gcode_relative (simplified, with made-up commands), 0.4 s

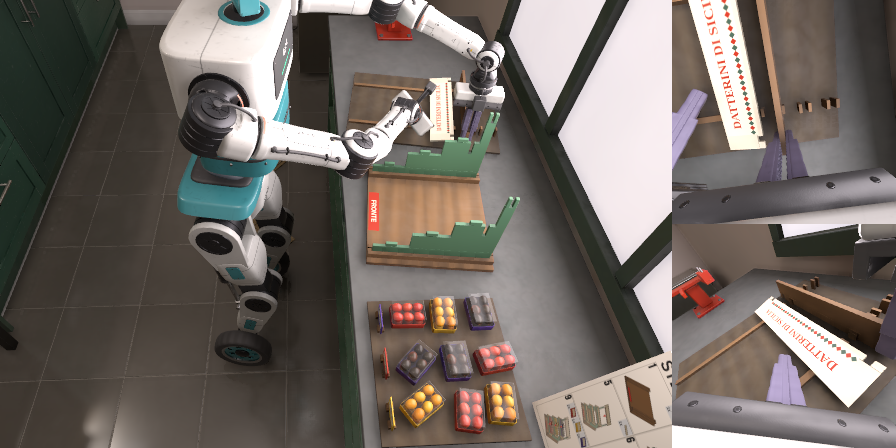R 500 311 848, 28 73 -62, 70 -60 -39, 0. L 630 224 856, 1 -7 -100, 100 0 1, 8. Base. Camera 333 -893 1816, -4 61 -79, 99 11 4

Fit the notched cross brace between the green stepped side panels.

T2 G91 G1 X0.4 Y-0.7 Z3.1 A0.0 B0.0 C0.0 S0.1
